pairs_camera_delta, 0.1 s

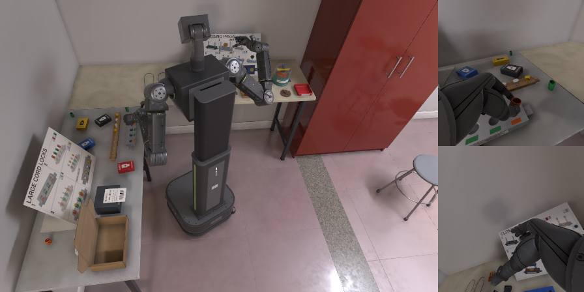R 100 -650 1785, -95 4 31, 17 -75 63, 81, tips 13 -10 103, 18 89 104, 3 90 105, -11 90 102, -24 88 86. L -532 -161 1722, -14 9 99, 99 -7 14, 3, tips 13 -28 104, 13 -48 106, 5 -38 53, -8 -35 47, -18 -35 43. Base. Camera 1309, 6 -64 -77

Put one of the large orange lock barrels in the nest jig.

R: position x=+0 y=+0 z=+0 | L: position x=+1 y=+1 z=+2 rotation rx=+0.1 ry=+0.2 rz=+0.0 grip=-3 thumb thumb_x=+1 thumb_y=-9 thumb_z=-3 index index_x=+1 index_y=+8 index_z=-3 middle middle_x=+0 middle_y=+1 middle_z=+1 ring ring_x=+0 ring_y=+0 ring_z=+0 little little_x=+0 little_y=+0 little_z=+0 | base forward=+0 left=+0 turn_left=+0.0
